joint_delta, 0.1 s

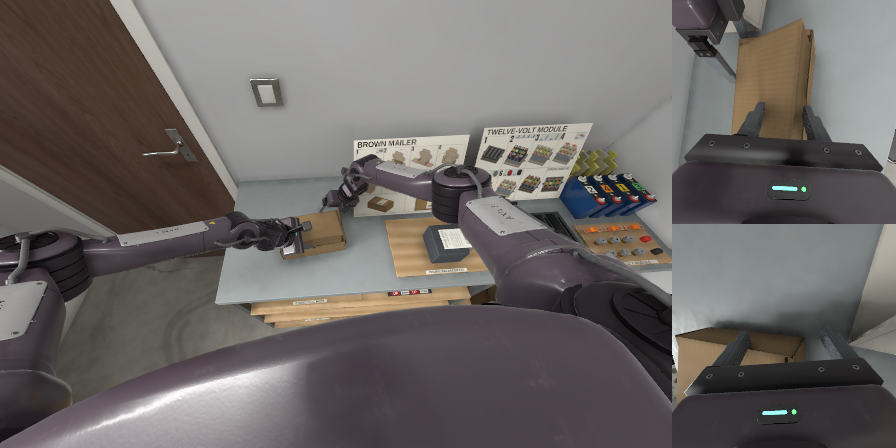R joints 64 17 -97 42 -42 8 114, 629 -110 53, 20 34 -92, 6 -94 -34, 100. L joints 69 32 -110 91 -22 -15 40, 502 3 102, 32 -48 -82, -93 1 -37, 54. Torso joints 883. Base. Head -12 58. Camera 124 -14 780, 51 -11 -85, -21 -98 0

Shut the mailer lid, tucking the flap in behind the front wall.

R500500499500500500499500 L505482518463435561539498 B500500500
